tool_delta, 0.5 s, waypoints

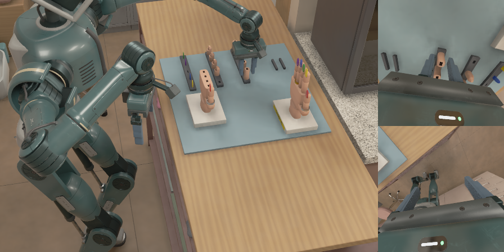R -117 996 1013, 0 100 0, -15 0 -99, 110. L 204 1278 1567, 0 100 0, -98 0 -20, 32. Base. Camera 2215, 0 70 71, 100 0 0

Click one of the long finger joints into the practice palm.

R500500500 L499500502500500499468 B500500500
